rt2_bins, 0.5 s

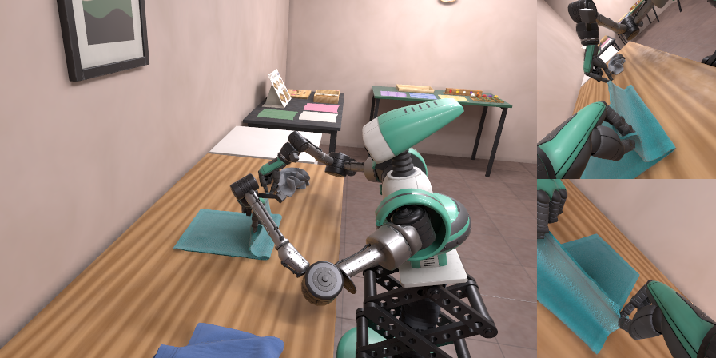R 555 -120 917, -2 0 -100, 98 20 -2, 0, tips 14 38 125, 17 51 126, 7 45 63, -10 43 56, -22 41 51. L 544 123 907, 3 -7 -100, 0 100 -7, 0, tips 14 -36 125, 24 -50 126, 9 -52 127, -10 -43 56, -22 -42 51. Base. Camera 298 1209 1540, 18 -90 -39, -98 -21 3

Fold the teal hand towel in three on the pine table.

0 153 129 105 126 135 125 255 128 128 128 128 128 128 128 128 128 128 128 128 128 128 128 151 129 106 123 159 126 255 128 128 128 128 128 128 128 128 128 128 128 128 128 128 128 128 128 128
